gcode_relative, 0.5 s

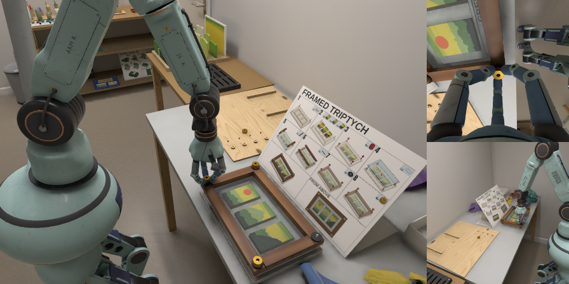R 313 -120 881, 0 0 -100, -78 63 0, 15, tips 0 -14 146, 14 8 146, -15 8 146. Base. Camera 63 -712 1478, 34 73 -59, 91 -42 -1

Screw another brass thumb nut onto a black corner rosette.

G91 G1 X-1.9 Y-0.5 Z-3.2 A-0.5 B0.0 C-34.7 S0.4
